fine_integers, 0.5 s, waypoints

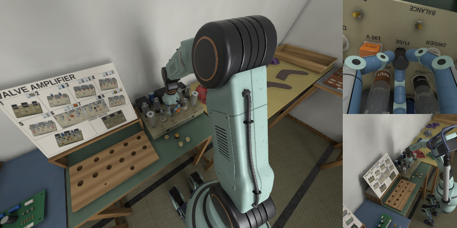R 451 -78 93, -1 0 -100, 31 95 0, 20, tips 0 -17 146, 17 8 147, -16 9 146. Base. Camera 43 170 629, 55 -34 -77, -52 -85 0
45051,-7803,9265,-4913,-30965,-29,1995,0,-1718,14573,1692,816,14662,-1565,881,14629,0,0,0

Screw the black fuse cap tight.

45188,-7772,9265,-7218,-30487,43,480,0,-1337,14438,978,596,14428,-952,602,14444,-6,16,0
